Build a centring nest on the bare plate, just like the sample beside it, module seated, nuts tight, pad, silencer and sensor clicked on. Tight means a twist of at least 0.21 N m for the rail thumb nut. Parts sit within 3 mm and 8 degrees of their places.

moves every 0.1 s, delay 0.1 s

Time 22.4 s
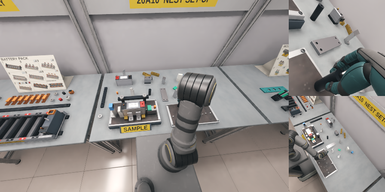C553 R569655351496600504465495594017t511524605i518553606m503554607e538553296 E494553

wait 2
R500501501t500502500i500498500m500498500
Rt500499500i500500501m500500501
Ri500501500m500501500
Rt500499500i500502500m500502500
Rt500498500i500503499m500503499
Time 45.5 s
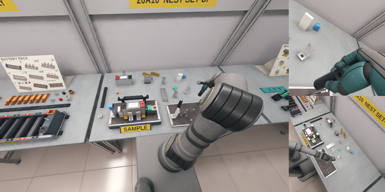C553 R605626357500600500546500589016t513526605i518556606m504554607e549547279 E494553

hold
R503500499
hold
hold
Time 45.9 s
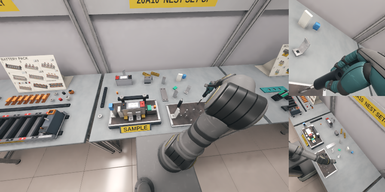C553 R609626356500600500541499591016t513526605i518556606m504554607e551548279 E494553

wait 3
R499500501
R499500501499500500500
hold
hold
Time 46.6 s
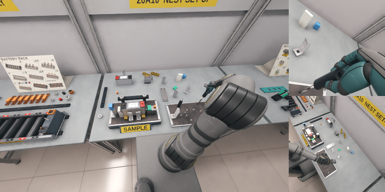C553 R609626356500600500541500591016t513526605i518556606m504554607e551548279 E494553

hold
hold
R500501499502500500500
R501503498503500499500
R501507498503500499500
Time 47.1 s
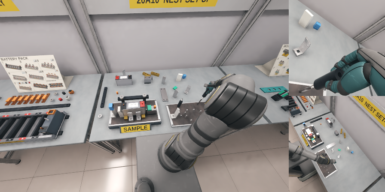C553 R609627356501600501541499591016t513526605i518556606m504554607e551548279 E494553

R501509499
R500509500
R500508501
R500507501
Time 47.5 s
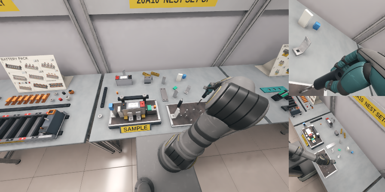C553 R609629355501600503541497591016t513526605i518556606m504554607e552548279 E494553

R500506501
R500504500
hold
hold
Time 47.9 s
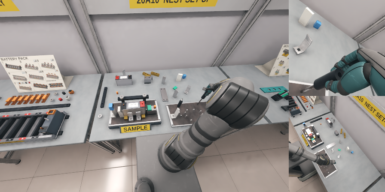C553 R609632355501600503541497591016t513526605i518556606m504554607e552548280 E494553

hold
R499505501
R499511500501500499500
R499516500
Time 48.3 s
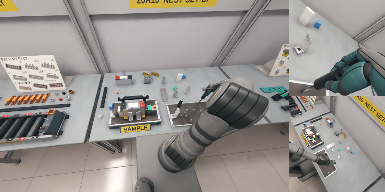C553 R609633355501600503541497591016t513526605i518556606m504554607e553548280 E494553

R500519499
R500525500
R500530500
R500534501e525509503
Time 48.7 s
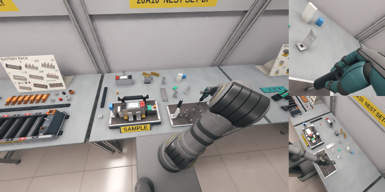C553 R609641355502600503541496591016t513526605i518556606m504554607e557550282 E494553

R500535500e529511501
R500531500
R500524500
R499516501
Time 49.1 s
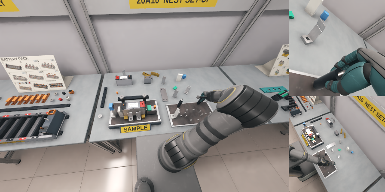C553 R609652355502600503541496591016t513526605i518556606m504554607e566554282 E494553

R499510501
R500506500
R500502500
hold
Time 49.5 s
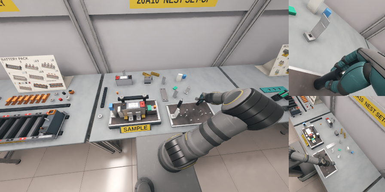C553 R609655355502600504541496591016t513526605i518556606m504554606e569555281 E494553

hold
R500501500t499501500i500497499m500497499
Rt500499500i500499500m500499500
Ri500501500m500501500
Rt500499500i500502500m500502500
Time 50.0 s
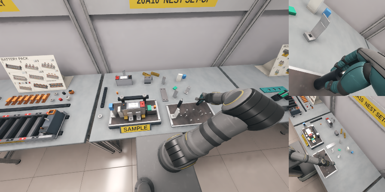C553 R609655355502600504541496591018t513524605i518556606m503554607e569555281 E494553

Rt500499500i500503500m500503500
Rt500497500i500503500m500503500
Rt500492499i500507499m500508499
Rt500490499i500508499m500510499
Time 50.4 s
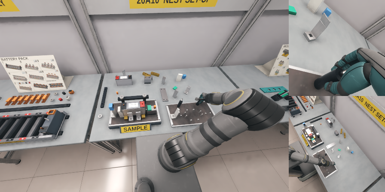C553 R609655355502600503541496591025t513521605i518561606m503558606e569555281 E494553

Ri500505500m500507499
Ri500502500
hold
Ri500499500
hold
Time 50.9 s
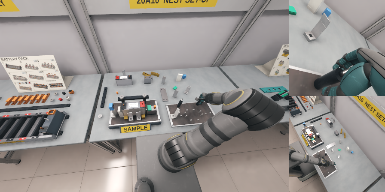C553 R609655355502600503541496591039t513513604i518565605m503565605e569555281 E494553

hold
R500491501t500498500i500501500m500501500
R500480501
R498464503t500499500m500501500
R495455506501500501500i500501500
R484461519503501503500
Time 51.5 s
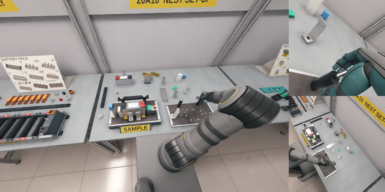C553 R609648356502600504541496591041t513512604i518566605m503566605e560551282 E494553

R473474533506502505500
R463488545508502506500
R459496550509502507500
R457500552509502507500
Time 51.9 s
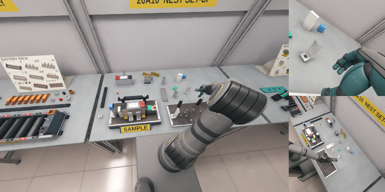C553 R600639366497599510543492590042t513512604i518567605m503566605e556551285 E494553

R457502552509502507500
R457502552509502506500
R457502552510502506500
R456501552510502506500
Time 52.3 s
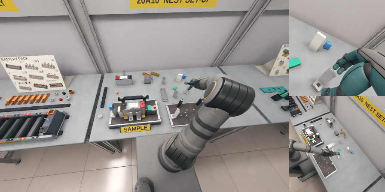C553 R586640384490597520546487588042t513512604i518567605m503566605e556554292 E494553

R457501552510503506500
R457501552510503506500
R457502552510503506500
R457501552510502506500
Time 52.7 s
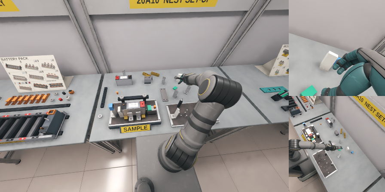C553 R571640401484594531550481585042t513512604i518567605m503566605e557559300 E494553

R457501552510502506500
R457502552510502506500
R457503552510503506500
R457506551510503506500
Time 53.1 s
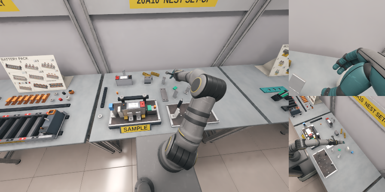C553 R557641418479589541553475581042t513512604i518567605m503566605e555568311 E494553

R458511551511503506500e493543533
R460519549510502505500e492550533
R462526547510502505500
R465530543509502505500
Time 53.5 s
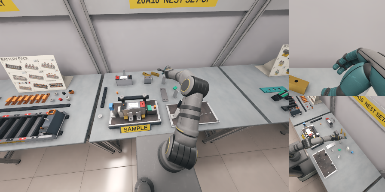C553 R543645435474582551557470577042t513512604i518567605m503566605e551582322 E494553

R468531539509502504500
R474526533507502503500
R479521526506502502500
R488513516
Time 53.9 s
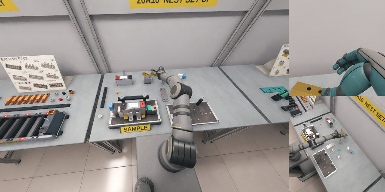C553 R532654447472576558560467573042t513512604i518567605m503566605e543601329 E494553

R494506508
R499501503
hold
hold
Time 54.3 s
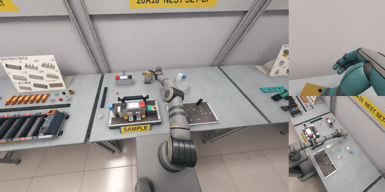C553 R530657450472575560561466571042t513512604i518567605m503566605e541606330 E494553

hold
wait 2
R502499499
hold
hold
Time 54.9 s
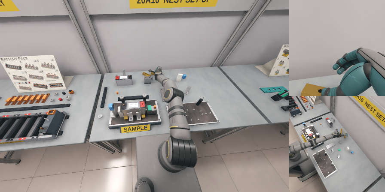C553 R530657450472575560561466571042t513512604i518567605m503566605e541606330 E494553

hold
hold
R499505501
R498511501501500501500
R498519501
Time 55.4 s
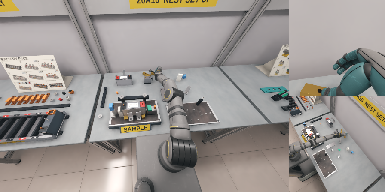C553 R530658451472574561561465571042t513512604i518567605m503566605e540607330 E494553

R499524500
R500524500500500500500
R500520500
R500513500
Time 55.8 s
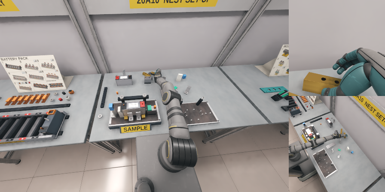C553 R529666451471574561561466571042t513512604i518567605m503566605e539614330 E494553

hold
hold
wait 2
Rt499505501i500495500m500495500
hold
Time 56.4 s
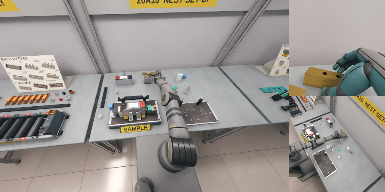C553 R529667451471574561561466571041t514513604i518566605m503566605e538616330 E494553

Rt499505500i500495500m500495500
Rt499505500i500494500m500495500
Rt499505500i500494500m500495500
Ri500494500m500495500
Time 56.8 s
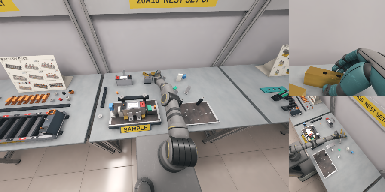C553 R529667451471574561561466571028t513519605i518559606m503560605e538616330 E494553

Rt499505500m500494500
Rt500505499i500496499m500498499
Rt501515496i500490497m500496498
Rt502523492i499485495m500493497
R501499498500501500500t502524491i499484495m500492497
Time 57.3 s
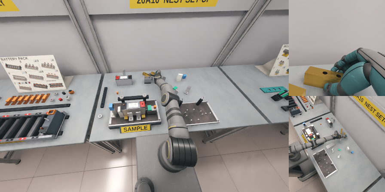C553 R529667451471574561561466571022t513522605i518556605m503557605e538616330 E494553

R501499495500504500500t502525491i499483494m500490496
R502499490500507500500t502523491
R502499485500510500500
R502499481500512500500i499483494m501491497
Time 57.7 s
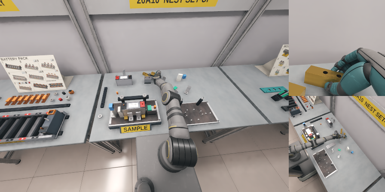C553 R530667448475574562566466567020t513523604i518556605m503556605e539611330 E494553

R503499478500514500500
R504500476500515499500
R505500476500515499500
R505500479500514499500
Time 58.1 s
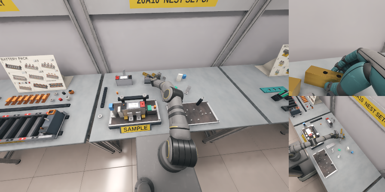C553 R531667441486574566576465555020t514523604i517556605m503556605e540604329 E494553

R503500483499512500500
R502500488499508500500
hold
R501500497500502500500
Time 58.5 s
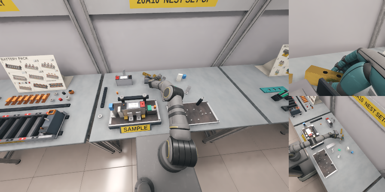C553 R532668436493574566581466547020t514523604i517556605m503556605e539601329 E494553

R500500499
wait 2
Rt500518494i500487496m500494498
Rt500506498i500496499m500498499
Rt500499500i500501500m500501500
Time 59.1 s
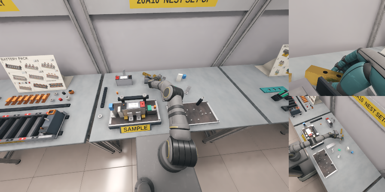C553 R532668436493574567582466547021t514523604i517556605m503556605e539601329 E494553

Rt500499500i500501500m500501500
Rt500498500i500501500m500502500
Rt500498500i500502500m500502500
Rt499494500i500505500m500506500
Rt499491500i500510500m500509500
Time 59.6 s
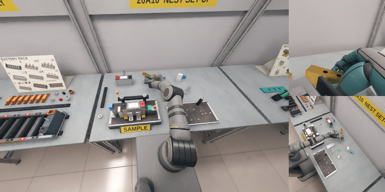C553 R532668436493574567581465547028t514520604i517560605m503560605e539601329 E494553

Rt498490500i500507500m500507500
Rt498491500
Rt498491500
Rt497492500
Rt497492500
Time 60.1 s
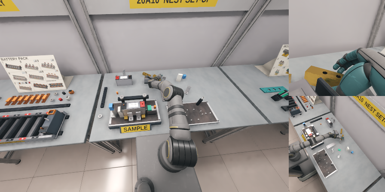C553 R532667436493574567582465546042t514512604i517567606m503567605e539601329 E494553

hold
Rt496493500
Rt496493500
hold
Rt495493501
hold
R500497500t498499500i500499500
R500490500t499507499i500495499m500498499
R500478500t500516497i500489498m501495499
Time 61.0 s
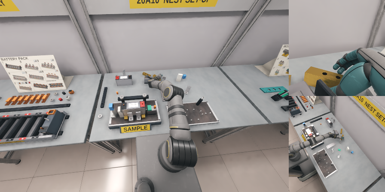C553 R532666436493574567582466547041t513512605i517566605m503567605e539600329 E494553

R500464500499499501500t502525494i500485497m501491498
R501464501496498503500t502521494i500486497m500491498
R502475502491496506500t499490502i501506502m500501501
R502490502487494509500
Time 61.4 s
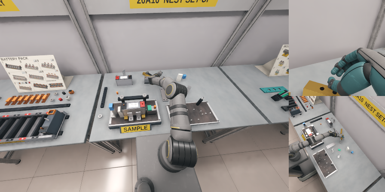C553 R532656436490577563582470549010t514533600i517552603m504558603e541593327 E494553

R501500503485493510500
R501506503485492511500
R501509503486493510500t500497500
R501508503488493509500m500501500
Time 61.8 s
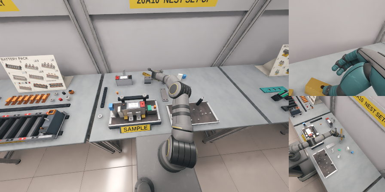C553 R532658437476584548580488559034t512516604i518563606m504563605e546594327 E494553

R501507502490495507500
R501504501493496505500
hold
hold
